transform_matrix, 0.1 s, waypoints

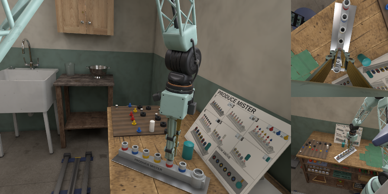R 635 -34 959, 0 0 -100, 96 27 0, 15. Base. Camera 114 -346 1374, 71 62 -33, 67 -74 6
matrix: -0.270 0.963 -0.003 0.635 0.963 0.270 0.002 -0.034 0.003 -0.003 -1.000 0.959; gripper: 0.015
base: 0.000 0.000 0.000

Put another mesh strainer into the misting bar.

matrix: -0.270 0.963 -0.003 0.635 0.963 0.270 0.002 -0.034 0.003 -0.003 -1.000 0.952; gripper: 0.025
base: 0.000 0.000 0.001
